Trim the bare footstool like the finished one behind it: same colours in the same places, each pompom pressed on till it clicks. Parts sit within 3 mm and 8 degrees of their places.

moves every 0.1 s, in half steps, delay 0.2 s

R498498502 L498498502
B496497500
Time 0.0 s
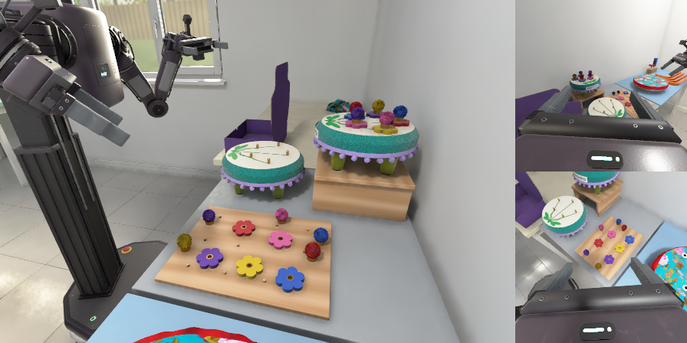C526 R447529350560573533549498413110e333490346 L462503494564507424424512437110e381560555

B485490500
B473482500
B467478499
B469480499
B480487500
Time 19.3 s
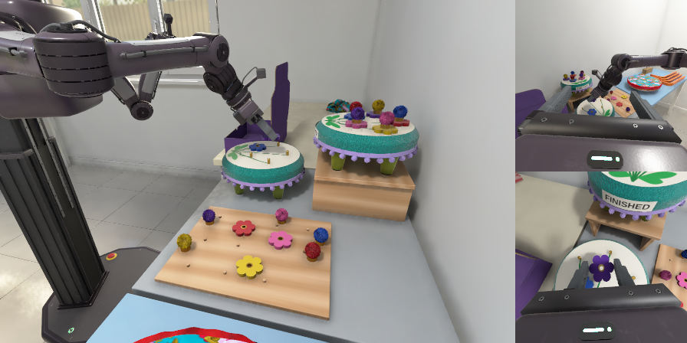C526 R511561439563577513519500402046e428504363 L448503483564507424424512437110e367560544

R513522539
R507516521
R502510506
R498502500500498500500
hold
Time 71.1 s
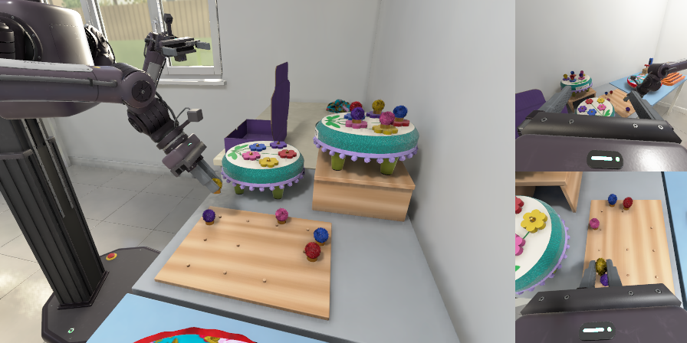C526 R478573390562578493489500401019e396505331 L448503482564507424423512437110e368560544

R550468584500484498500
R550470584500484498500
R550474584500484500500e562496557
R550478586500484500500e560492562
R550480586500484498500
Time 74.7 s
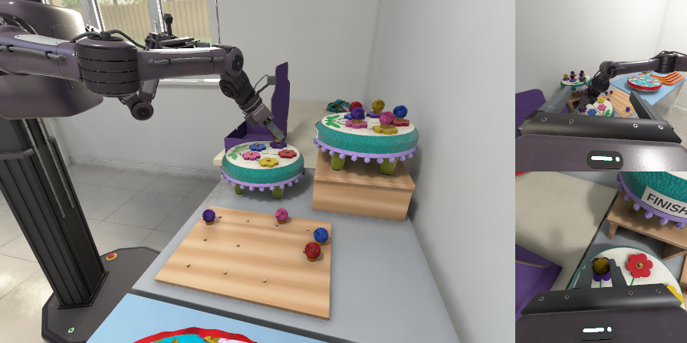C526 R517567451561578515524500403029e433507377 L448503483564507424423512437110e367560544

R498512498
R498512498
R496516498
R498512498
R498504498
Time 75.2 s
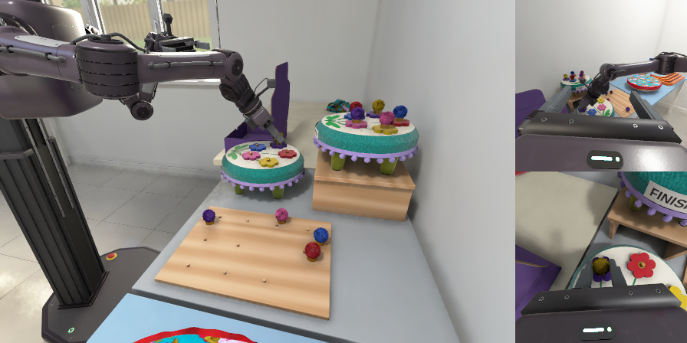C526 R517569451562577515524500403029e433508377 L448502483564507424423512437110e367560544

R498500498
R498494498
hold
hold
R498496498500500500513
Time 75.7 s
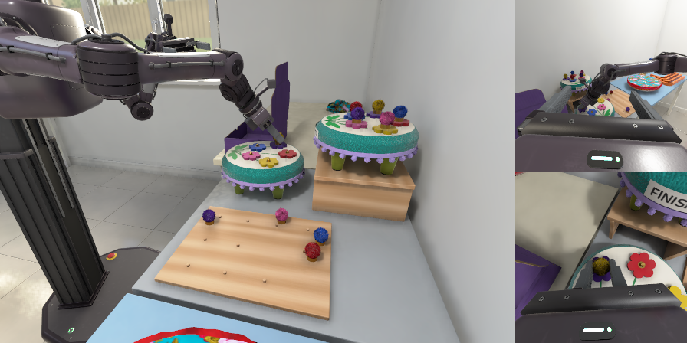C526 R517569451561578515524500403029e433508377 L448503483564507424423512437110e368560544

hold
R498498498
hold
hold
hold
hold
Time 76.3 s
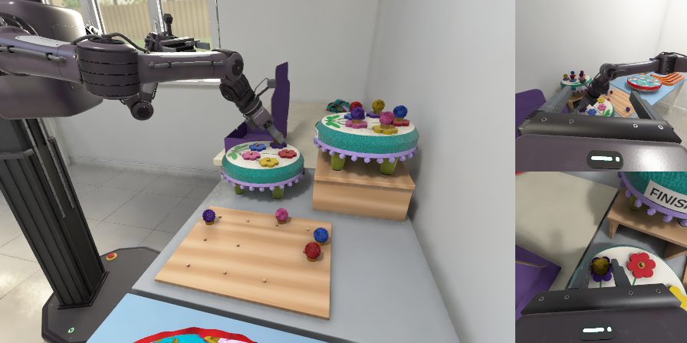C526 R517569451561578515524500403042e433508377 L448503483564507424423512437110e367560544

hold
R490476497
R483454491
R485444463500504500500
R493448433500506500500
R500466410500508498500
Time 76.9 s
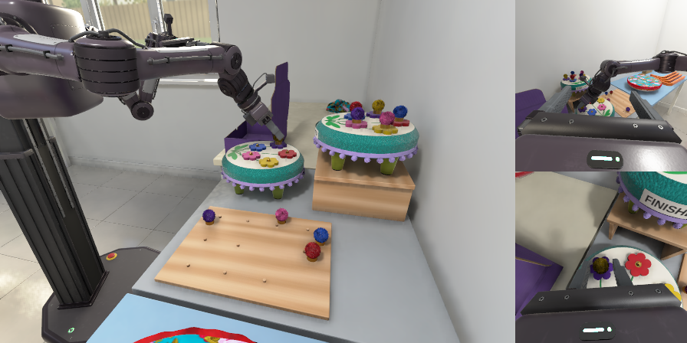C526 R515564451561578515524500403042e433506376 L448503483564507424423512437110e367560544

R505490398500510498500
R508508394500512500500
R510518394500512498500
R509526396500512498500
R509528398500514498500
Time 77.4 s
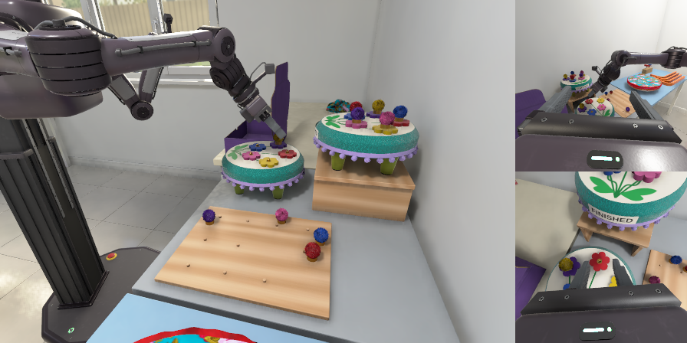C526 R516558426563577510516500401042e426504360 L448503483564507424423512437110e367560544

R511532399500514498500e471504462
R511536399500514498500e472506468
R511538401500514498500e474510472
R509540402500514498500e476512476
R511540405500514496500e479508480
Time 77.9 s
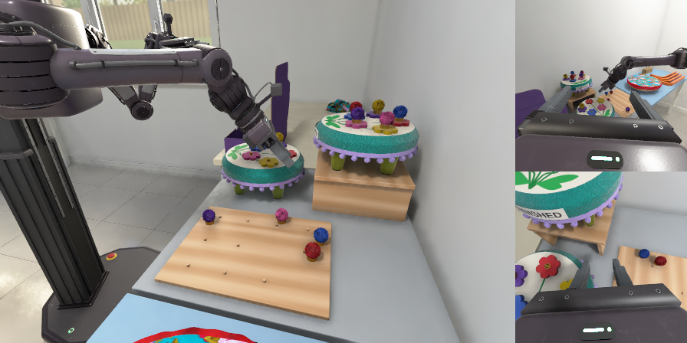C526 R520568395565576501501500400042e415506345 L448503483564507424423512437110e367560544

R511542407500512496500
R511542405500512498500
R511542407500510498500
R510538420498508498500
R507532436498508498500
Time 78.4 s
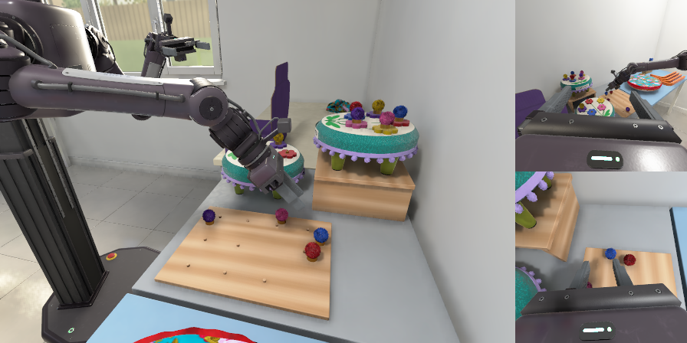C526 R523580367566575493489500401042e410509340 L448503482564507424423512437110e367560544

R505520458
R502512474
R499502490
hold
hold
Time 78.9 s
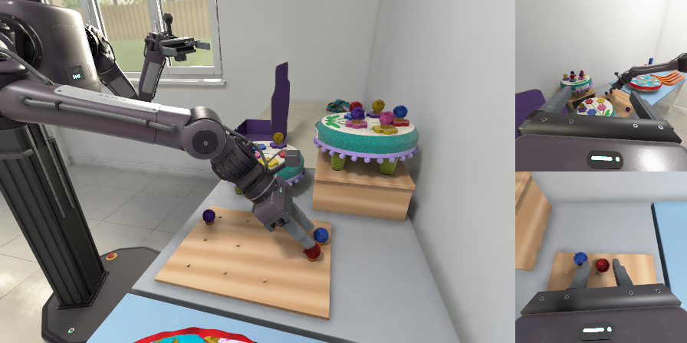C526 R525587354567574490485500401042e409511340 L448503482564507424423512437110e367560544

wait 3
R498498504
hold
hold
R498496502
hold
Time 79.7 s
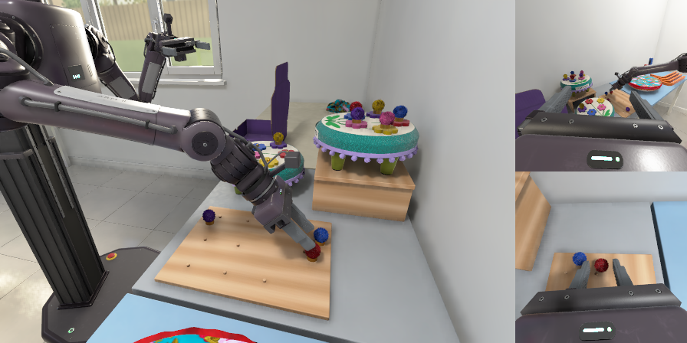C526 R525587354567574490485500401042e409511340 L448503482564507424423512437110e367560544

R500498502
R506510500
R510524501
R510530501
R506528500
R502522500
R500518502500500500474
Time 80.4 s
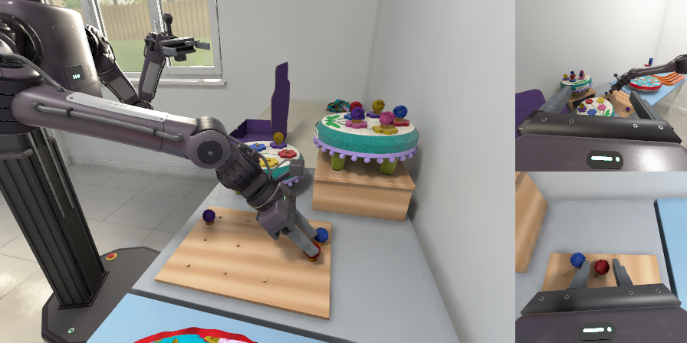C526 R527592354566574490485500401042e412513343 L448503482564507424423512437110e367560544

R498510500
R498504500
R498500502
hold
hold
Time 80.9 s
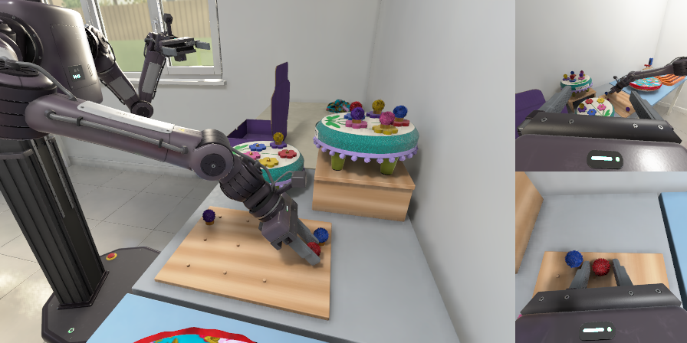C526 R528597353567574490485500401030e413516345 L448503482564507424423512437110e367560544

hold
hold
hold
R498482506
R495466512500500500495
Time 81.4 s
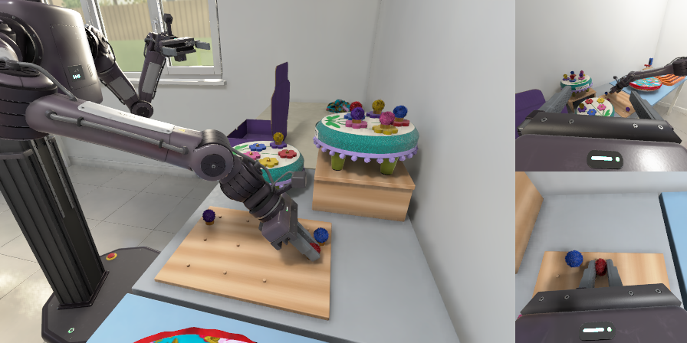C526 R528597354567574490485500401020e413516345 L448503482564507424423512437110e367560544

R488450531500498500500
R480442551500496500500
R477436573500494500500
R474440584500490500500
R473444590500488500500
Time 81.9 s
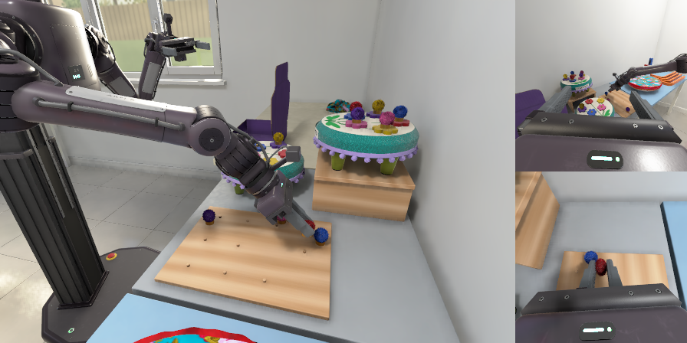C526 R525585362567574491487500401019e411512342 L448503482564507424423512437110e367560544

R471448592500486500500
R469452596500486500500e513484509
R469456598500486500500
R471460598500484500500
R469464598500484500500
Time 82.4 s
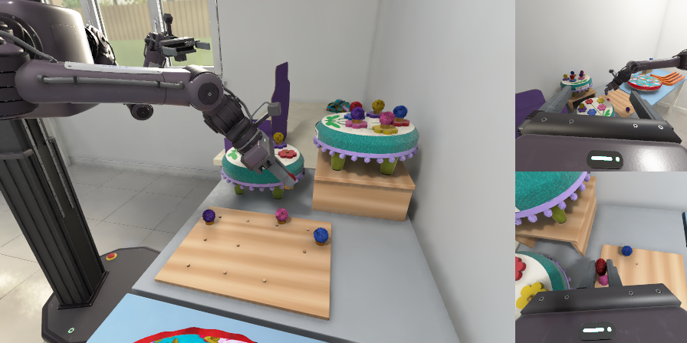C526 R518571388568574499499500400019e411507341 L448503482564507424423512437110e367560544

R469464600500484500500
R467470602500484502500
R467476602500486500500
R468480604500486500500
R466488604500486500500e537494549
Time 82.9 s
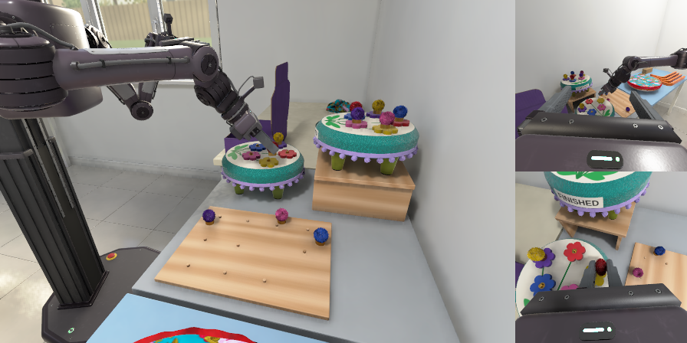C526 R510562416567574510515500401019e417506347 L448503483564507424423512437110e367560544

R467496600500488500500
R472508586500490500490
R477518569502492500490
R483520543502496500490
R490516523500498500500
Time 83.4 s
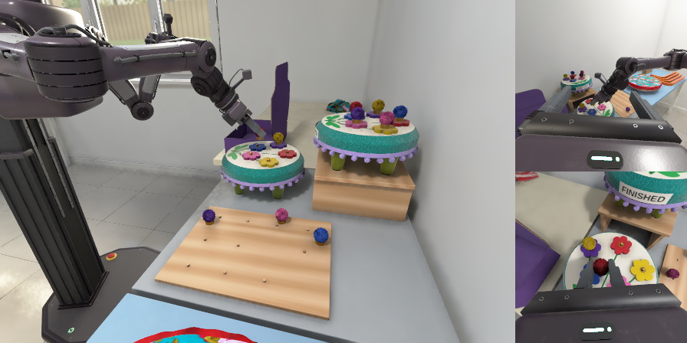C526 R501562444565574518526500404027e427507362 L448503483564507424423512437110e368560544

R495510510
R496502502
hold
hold
hold
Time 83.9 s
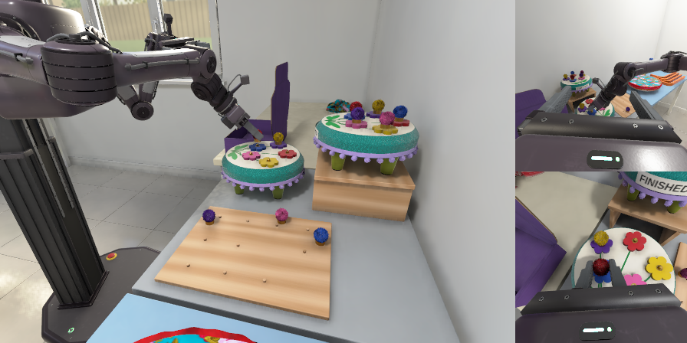C526 R500565448565574518527500404029e428508364 L448503483564507424423512437110e368560544

hold
hold
hold
R498500496
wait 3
R498502500
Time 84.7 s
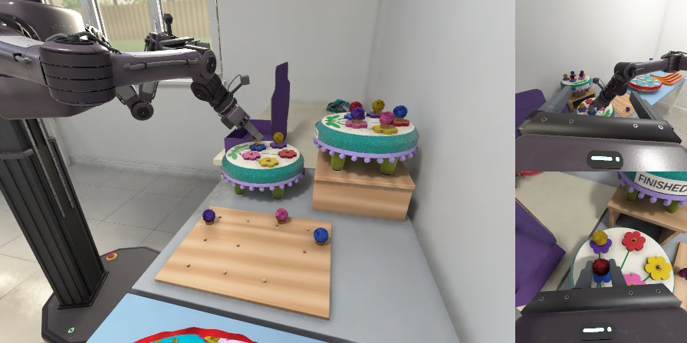C526 R500565447565574518527500404029e428508364 L448503483564507424423512437110e368560544

R498504500
R496506500
R496506500
R498508500
R500508500
R498510500
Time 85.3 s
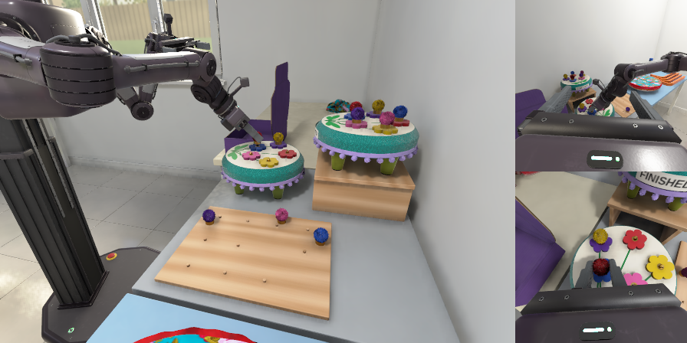C526 R500567447565574518527500404029e428509364 L448503483564507424423512437110e368560544

R498512498
R498512498
R498516498
R498510498
R498504500
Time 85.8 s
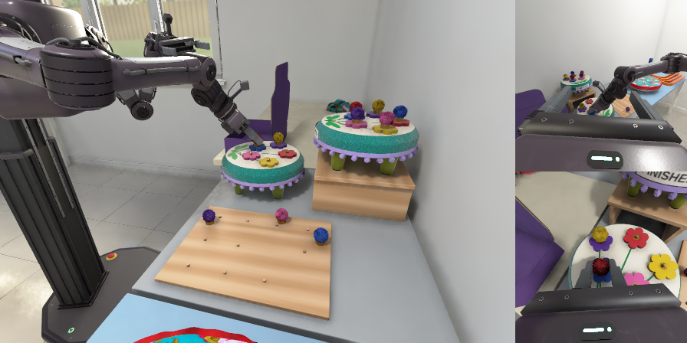C526 R500569447565573518527500404029e427510363 L448502483564507424423512437110e368560544

R498498500
R498494500
hold
R498492500
hold
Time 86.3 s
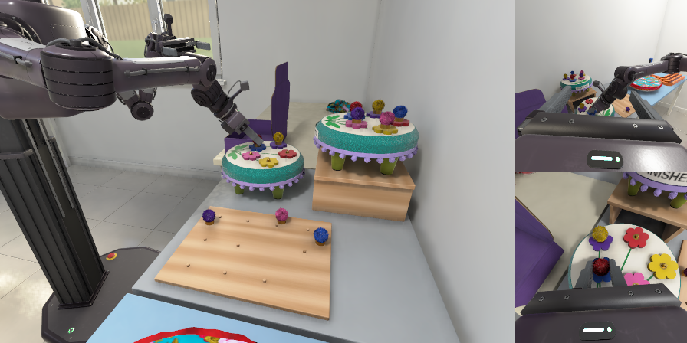C526 R500569447565574518527500404029e427510363 L448503483564507424423512437110e368560544

hold
R498494500500500500513
R498496500
hold
hold
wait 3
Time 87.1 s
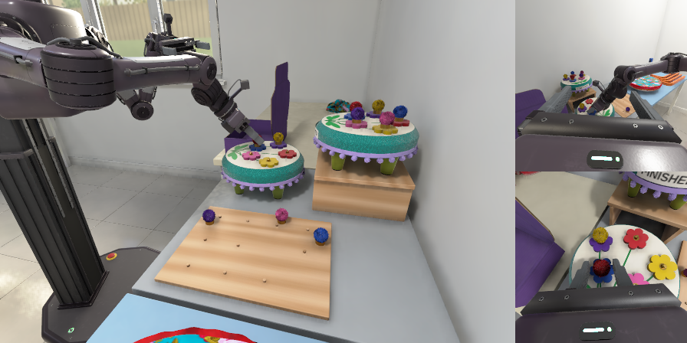C526 R500568448565574518527500404042e427510364 L448503483564507424423512437110e368560544

hold
hold
hold
R492478497
R487458491
R492444473500502500500
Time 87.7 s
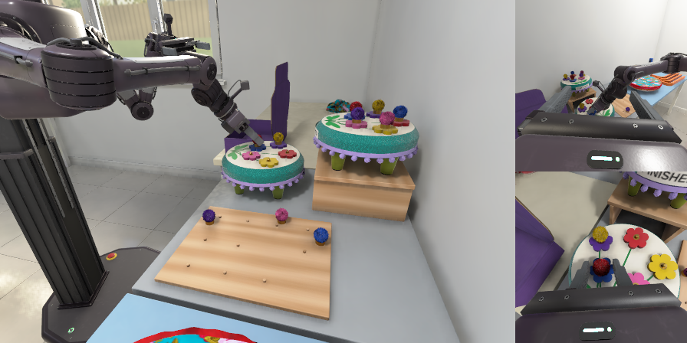C526 R500568447565574518527500404042e428510364 L448503483564507424423512437110e368560544

R503444452500504500500
R519466427500508500500
R530492412500510500500
R535512406500510500500
R537520408500510500500
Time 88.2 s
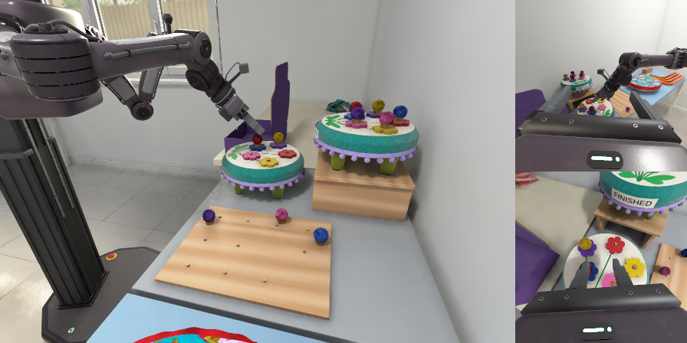C526 R502557435566574515523500403042e425505357 L448503483564507424423512437110e368560544

R535524410500512500500
R534526412500512498500
R536530414500512498500e481502479
R536532414500514498500
R536532414500514498500
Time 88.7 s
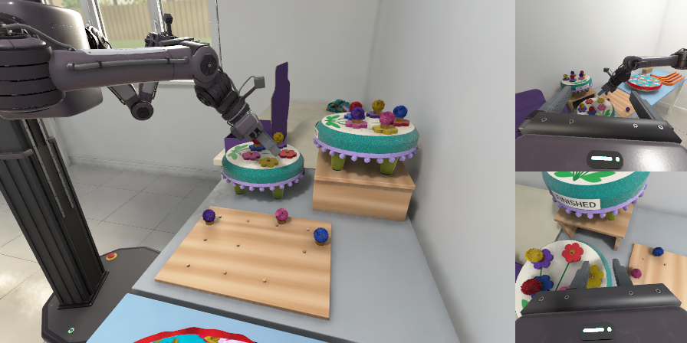C526 R512563409567574508512500401042e417506347 L448503483564507424423512437110e368560544

R534536414500512500500
R534538416500512500500
R534538418500512498500
R534540420500510498500
R534542422500510500500
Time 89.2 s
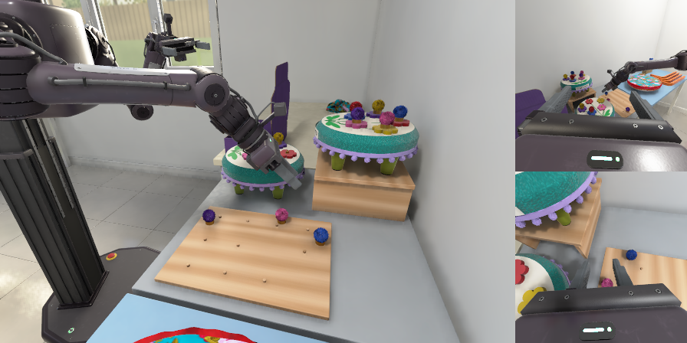C526 R524575383568573500499500400042e413509343 L448503482564507424423512437110e368560544

R529540434500508500500
R522534449498506498500
R512526467
R505516484
R502506494
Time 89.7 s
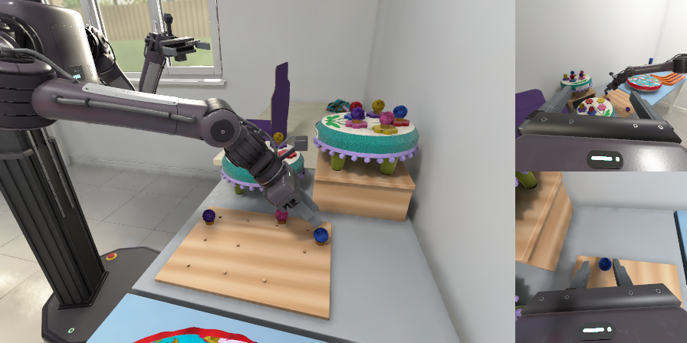C526 R531586367568573495492500400042e414512346 L448503482564507424423512437110e368560544

hold
hold
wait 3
R496496504
hold
hold
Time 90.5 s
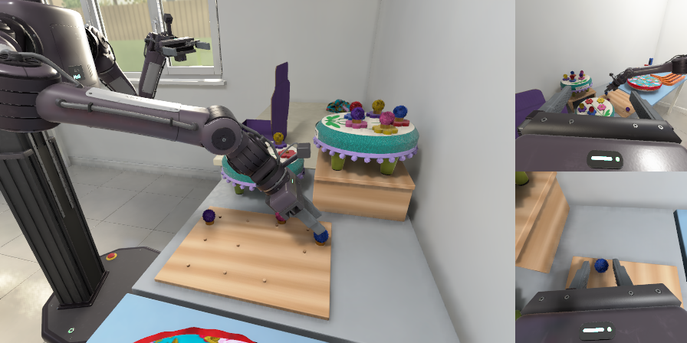C526 R532587365568573495492500400042e415513347 L448503482564507424423512437110e368560544

hold
R506512500
R512524501
R510530501
R508528499500500500500
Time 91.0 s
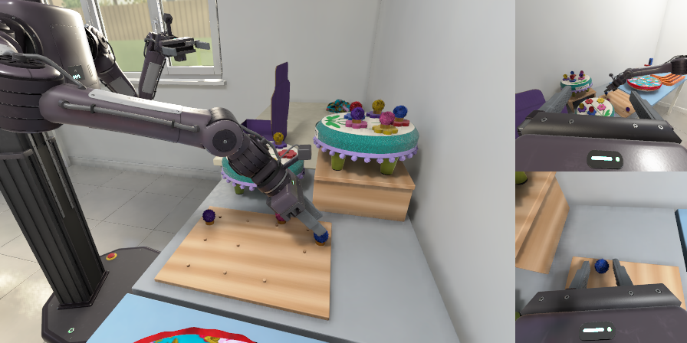C526 R533589365568573495492500400042e416514348 L448502482564507424423512437110e368560544

R504522500
R500516502500500500474
R498512502
R496506500
hold
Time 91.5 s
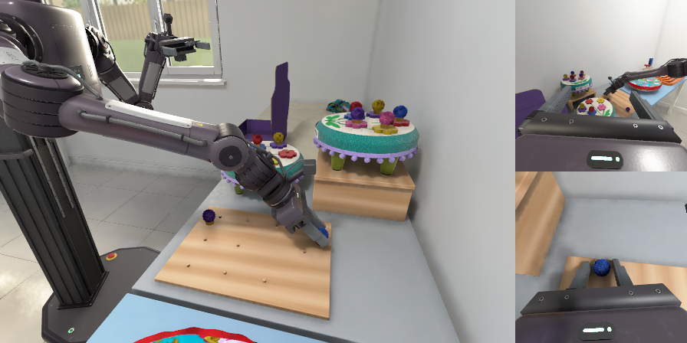C526 R535596365568573495493500400042e418517352 L448503482564507424423512437110e368560544

R498498502
hold
hold
hold
hold
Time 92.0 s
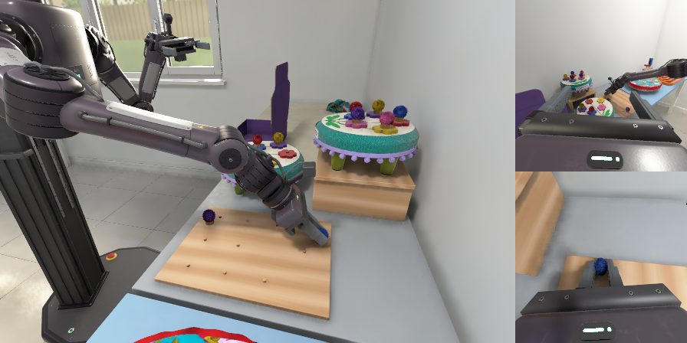C526 R535597365568573495493500400020e418518353 L448503482564507424423512437110e368560544

R498482504
R495466508500500500495
R492448524
R489438543500498500500
R487434563500494500500e504472496
R485438573500492500500
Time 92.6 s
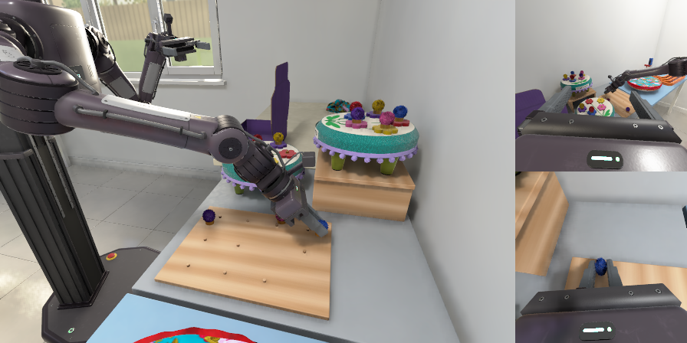C526 R534591368568573495493500400020e418515350 L448503482564507424423512437110e368560544

R482442583500488500500
R482446589500486500500
R481450591500486500500
R479458593500486500500
R481462593500488500500
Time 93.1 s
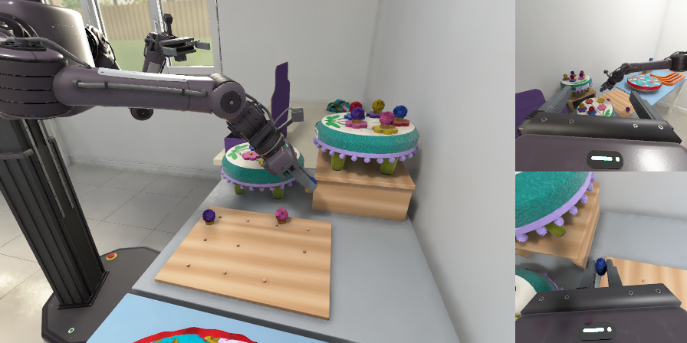C526 R530573391568573502503500400019e419508350 L448503482564507424423512437110e367560544

R481466595500488500500
R479472597500488500500
R479478597500488500500
R482490583500490500500
R483500569502492500500
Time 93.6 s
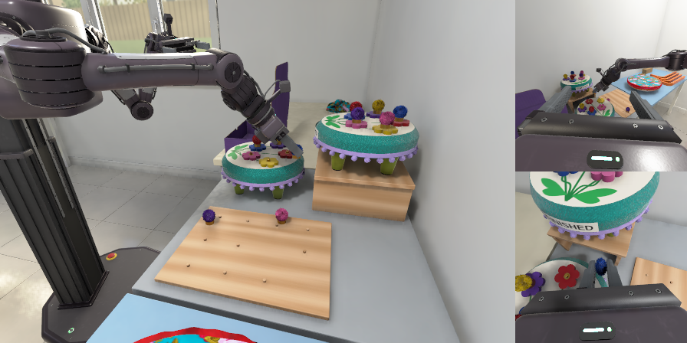C526 R526564415568573510514500401019e424507356 L448503483564507424423512437110e367560544

R489508545
R492510526
R495506510
R496500502500500500490
R498498500500500500490
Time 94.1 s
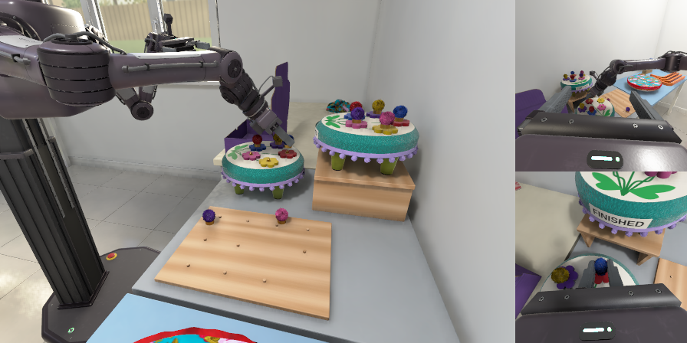C526 R523565432567573514520500402022e428508363 L448503483564507424423512437110e367560544

R498498500500500500490
hold
hold
hold
hold
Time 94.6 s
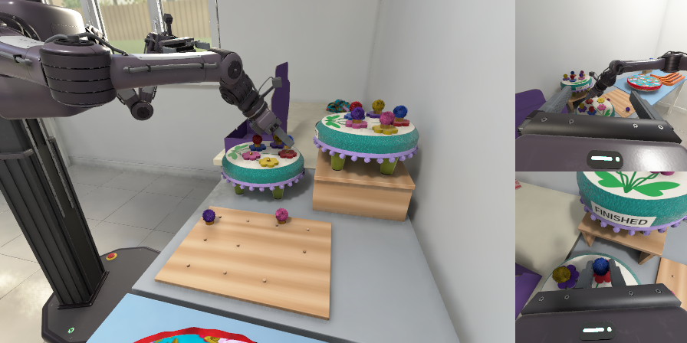C526 R522565432567573514520500402028e428508364 L448503483564507424423512437110e367560544

R498498498
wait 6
R498498498
hold
hold
hold
R496502500
R496506500
R498508500e502498502
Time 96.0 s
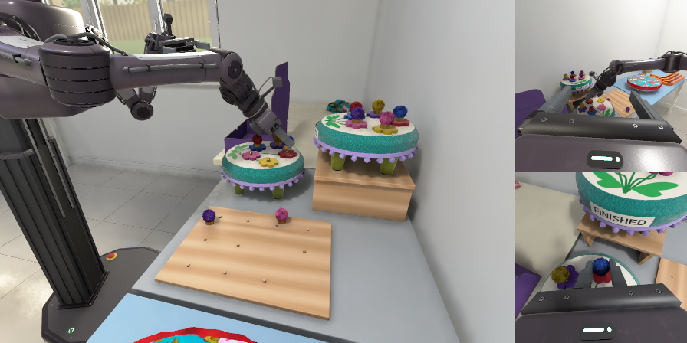C526 R523565432567573514520500402029e428508364 L448503483564507424423512437110e367560544

R498508500
R498506500
R496508500
R498510500
R498512500
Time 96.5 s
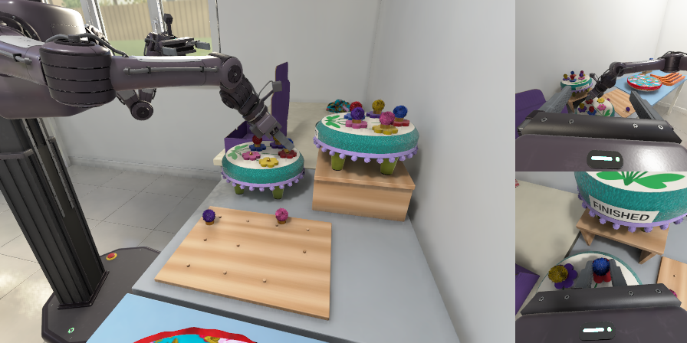C526 R522568432567573514520500402029e428508364 L448503483564507424423512437110e367560544

R498512500
R496516500
R498510500
R498504500
R498500500
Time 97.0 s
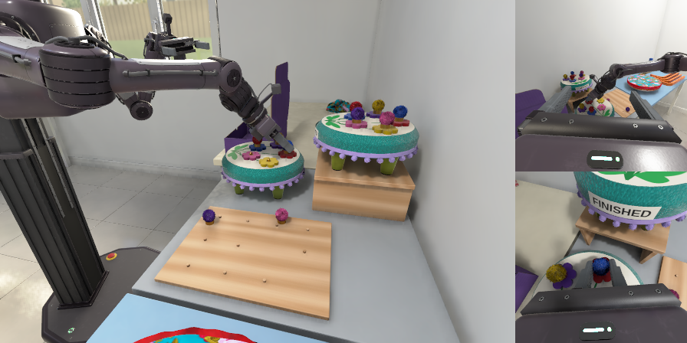C526 R522569432567573514519500402029e428509364 L448502483564507424423512437110e367560544

R498494500
hold
hold
R498496500500500500513
hold
hold
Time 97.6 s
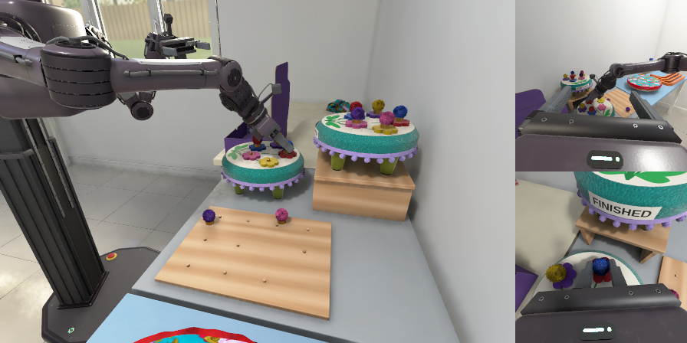C526 R522569432567573513520500402029e427509364 L448503483564507424423512437110e367560544

hold
hold
hold
hold
hold
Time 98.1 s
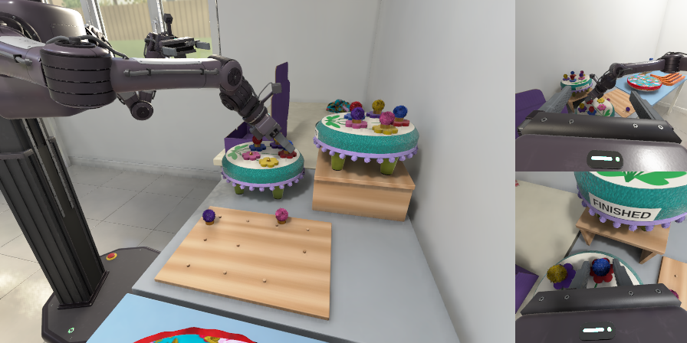C526 R522569432567573514520500402042e428509364 L448503483564507424423512437110e367560544

R490480497
R480460493
R458466473
R437486451500504502500
R426500439500506504500
R423508434500506504500
R421516432500508504500
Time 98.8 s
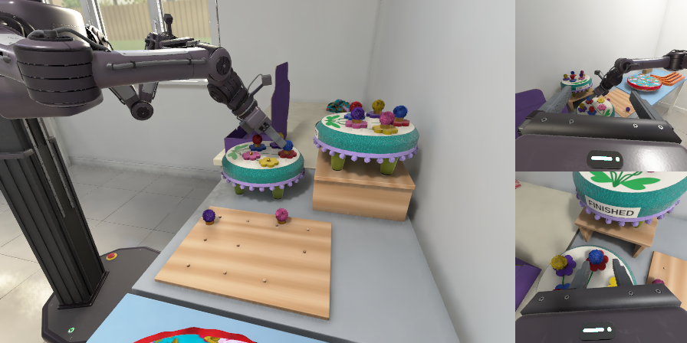C526 R514563426567573513518500402042e423507355 L448503483564507424423512437110e367560544

R421520434500510504500
R421522434500510504500
R423524434500510504500
R425528434498510504500
R424536436498508504500
